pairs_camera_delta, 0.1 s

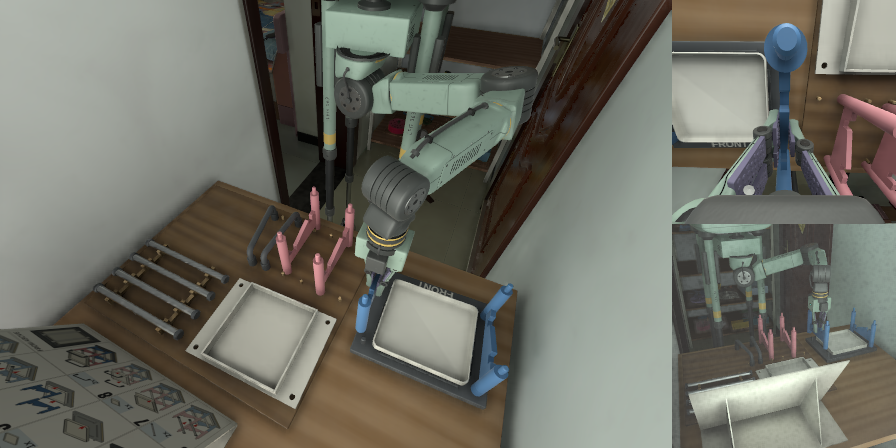R 79 111 602, 0 65 76, -92 -30 26, 9. Base. Camera 643, 0 -66 -75

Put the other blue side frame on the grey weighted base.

position x=+5 y=+15 z=-2 rotation rx=-0.5 ry=+0.1 rz=-0.1 grip=-9 | base forward=+0 left=+0 turn_left=+0.0
